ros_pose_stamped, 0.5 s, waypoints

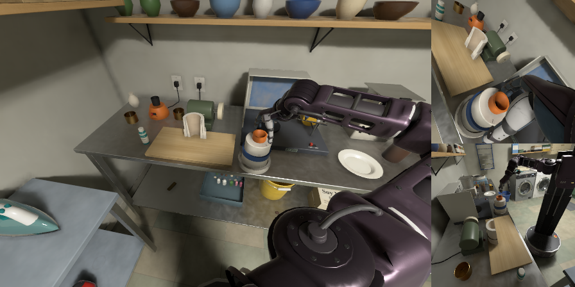R 336 -463 222, -2 -2 -100, 90 -43 -1, 77, tips 13 -5 104, 20 84 105, 5 84 106, -8 34 55, -18 33 50. Base. Head -40 43. Camera 113 -57 573, 56 -47 -68, -64 -77 0
pose: {position: {x: 0.3357, y: -0.4634, z: 0.2219}, orientation: {x: 0.846, y: 0.533, z: -0.015, w: 0.003}}
gripper: {position: 0.0768}
thumb: {thumb_x: 0.0127, thumb_y: -0.0055, thumb_z: 0.1044}
index: {index_x: 0.0204, index_y: 0.0840, index_z: 0.1053}
middle: {middle_x: 0.0050, middle_y: 0.0839, middle_z: 0.1056}
ring: {ring_x: -0.0081, ring_y: 0.0338, ring_z: 0.0553}
little: {little_x: -0.0183, little_y: 0.0331, little_z: 0.0497}
base: {forward: 0.0000, left: 0.0000, turn_left: 0.000}
head: {pan: -0.699, tilt: 0.751}

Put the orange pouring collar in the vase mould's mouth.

pose: {position: {x: 0.2881, y: -0.4105, z: 0.2515}, orientation: {x: 0.846, y: 0.533, z: -0.015, w: 0.000}}
gripper: {position: 0.0767}
thumb: {thumb_x: 0.0128, thumb_y: -0.0054, thumb_z: 0.1044}
index: {index_x: 0.0203, index_y: 0.0839, index_z: 0.1054}
middle: {middle_x: 0.0050, middle_y: 0.0840, middle_z: 0.1056}
ring: {ring_x: -0.0082, ring_y: 0.0336, ring_z: 0.0554}
little: {little_x: -0.0174, little_y: 0.0324, little_z: 0.0503}
base: {forward: 0.0001, left: 0.0002, turn_left: 0.000}
